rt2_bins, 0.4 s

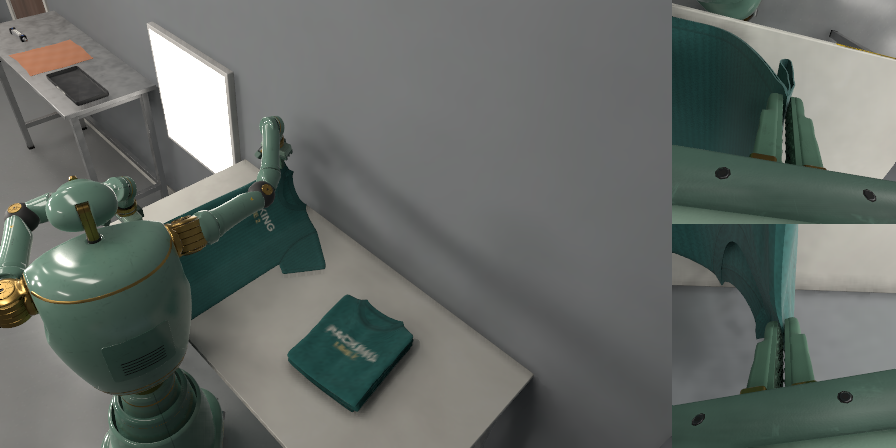R 419 -750 213, 12 -22 -97, 89 46 1, 4. L 313 -134 212, 1 0 -100, 99 17 1, 5. Base. Camera -1081 80 1496, 59 -44 -68, -56 -83 5

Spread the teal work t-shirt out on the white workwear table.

0 128 128 145 128 128 128 241 127 128 145 128 128 128 240 128 128 128
